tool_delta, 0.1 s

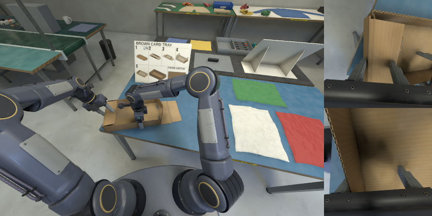R -127 609 385, 1 100 -3, -15 3 99, 87. L -322 552 407, 32 94 5, 93 -33 15, 52. Base. Camera 625, 0 78 62, 100 0 0

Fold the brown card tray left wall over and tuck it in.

R499500508503500500501 L500496509505500500499 B500500500
